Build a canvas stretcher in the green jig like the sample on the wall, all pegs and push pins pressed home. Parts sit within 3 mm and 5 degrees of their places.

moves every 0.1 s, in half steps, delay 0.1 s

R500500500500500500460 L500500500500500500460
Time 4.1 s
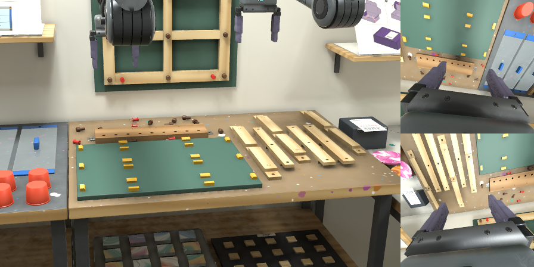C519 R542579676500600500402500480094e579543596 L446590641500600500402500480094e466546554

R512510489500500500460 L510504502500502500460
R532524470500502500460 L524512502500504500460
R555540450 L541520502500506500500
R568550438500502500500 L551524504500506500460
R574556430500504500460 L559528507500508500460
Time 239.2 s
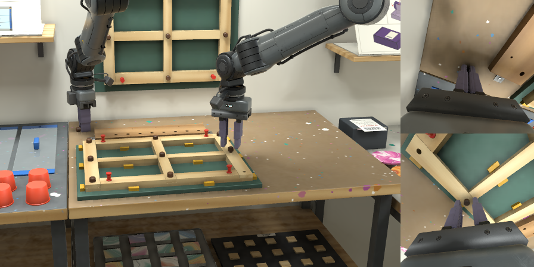C519 R523638625500600500405500531027e592540590 L416651685500600500546499411007e445540620

R477512508
R491520503e487504507
R500522500e491502505
R500526500
R501522499
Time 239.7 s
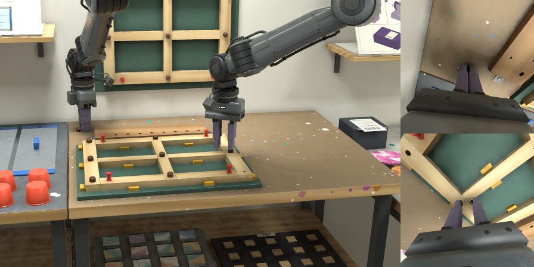C519 R519641626501600500405501531027e588541592 L416651685500600500546500411007e445540621

R501522499
R501522499500500503500
hold
hold
R500500500 L499472499500502500500
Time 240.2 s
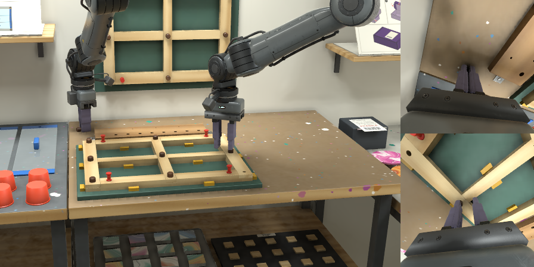C519 R519641626502600499405502531027e587541593 L416651685500600499546499411007e445540621

R500480500 L503444497500510500500
R500470500 L523442489501540499500e514520431
R499472499501500504500 L541454483501572499500
R487476504503500511500 L549468476499586499500
R477478511507500521500 L553478477500590497500
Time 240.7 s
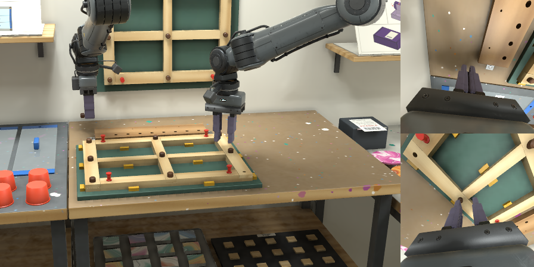C519 R518635626499600500405499531027e590541592 L421638683500600500510500401007e448544607

R467482518511500531500 L551484479500592497500
R459488517513500537500e509484463 L551486476500590497500
R457490522513500540500 L550488477502590496500
R458490523513500540500 L551488479502590496500
R463490522513500540500 L551488479502588496500
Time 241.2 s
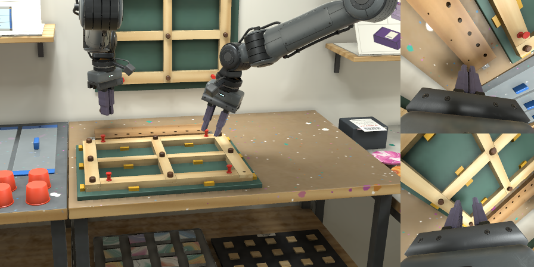C519 R508631632468594511411466529027e593537583 L436634676502600499431501428007e446546595

R466488522513500540500 L550488477502588496500
R473488523513500540500 L550488477502588496500
R477488522512500541500 L551488479503588497500
R481486526512500541500 L551486479504590496500e473496495
R487484527513500540500 L551488479503590494500
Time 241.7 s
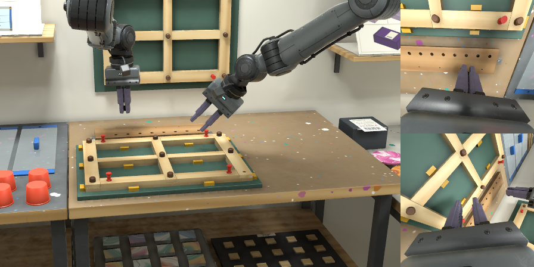C519 R500628638436574521430432523027e596536583 L450630670504600499400504505007e441545589

R492484527513500540500 L549488479502588496500
R497484528513500540500 L551488479504588496500
R499484528513500540500 L551486479504588496500
R502484528513500540500 L550488477504588496500
R505484531513500540500 L551488479504588496500
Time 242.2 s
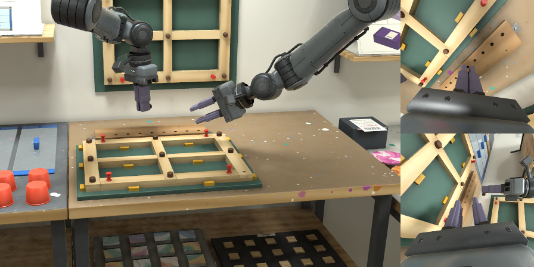C519 R499623645414542529460409513027e598538590 L464627664506600498439505579007e433544590

R502484531513500540500 L551486479504588496500
R492486530511500534500 L556486480506588494500
R482490528509500527500 L558488483506586494500
R480494519505498517500 L557492487504568496500
R483498511 L552492494503546497500
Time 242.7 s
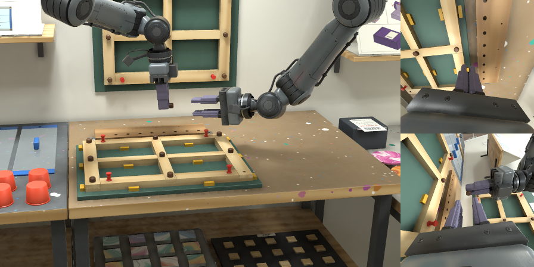C519 R497620653406510532490401503027e593542604 L479623658508600497517501599007e427542597

R493500504500500500500 L535496497501524499500
hold
R499500499
L499500501
R497500500 L500500500500500500500
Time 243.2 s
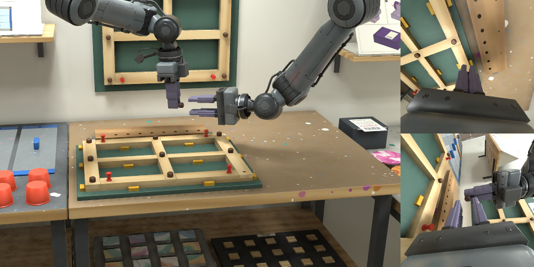C519 R496620654405509531491400503027e590543607 L485622657509600497532500595007e428542601

R484502504
R469502508
R464502509 L499500501
R472504508500500500474
R486502505
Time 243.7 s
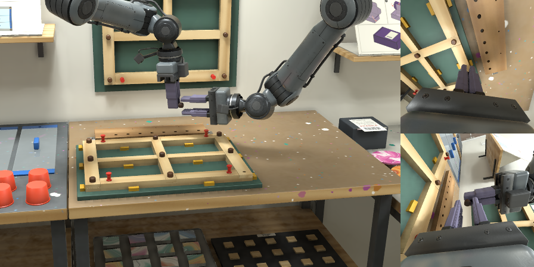C519 R490620656405509531491400503027e586544608 L485623657508600497532500595007e428542601

R496500501
hold
hold
hold
hold
hold
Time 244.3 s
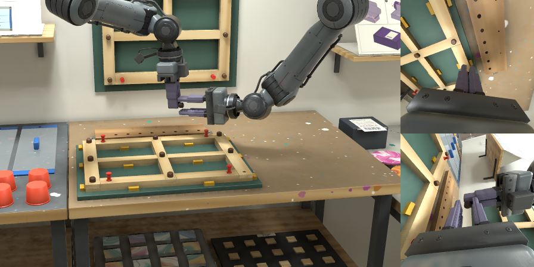C519 R488620656405509531491400503027e585545609 L485623658509600497532500595007e428542601

hold
hold
hold
hold
L500500500500500500514
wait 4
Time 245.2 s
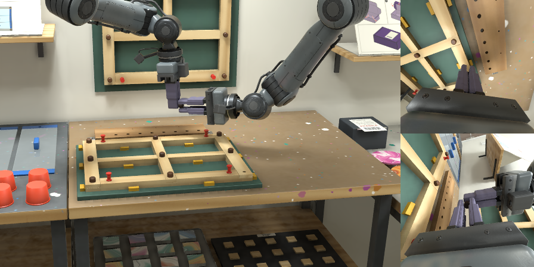C519 R488621656405509531491400503014e585545609 L485623657509600497532500595009e428542601

hold
R506500497 L500488500
R519498493 L499470501
R529502478497500491500 L489470491500494500506
R535508456491500473500 L474490470499484501500
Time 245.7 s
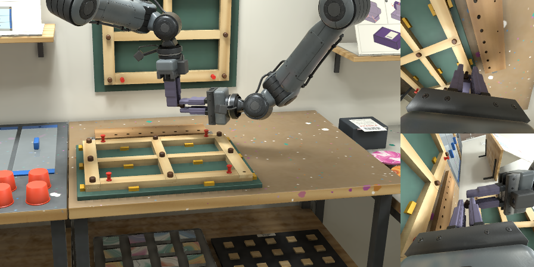C519 R490620655405509531491400503014e586544608 L484619658509600497532500595021e429543601

R541516427486502453500e567464400 L456508445498472504500
R555520407480502436500e569450387 L442516428498460504500
R566520395476500429500 L435518418498456504500
R569518393476500426500 L431518416497454506500
R570518394478502424500 L431516419500454506500
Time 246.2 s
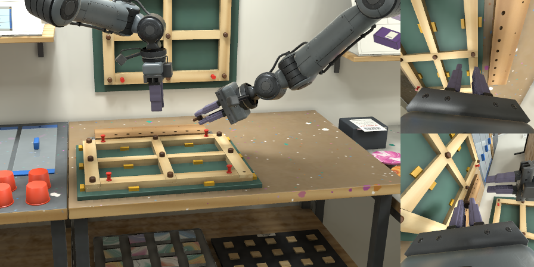C519 R503624635421555526448417517014e602534583 L472621643506600498503502600027e419540583

R573516391478502424500 L431516419500454506500
R570516391476500429500 L431516419500456506500
R567516400479500432500 L438516426501458504500
R560516409479500437500 L445514434501462504500
R546524426483500450500 L453512445500470503500
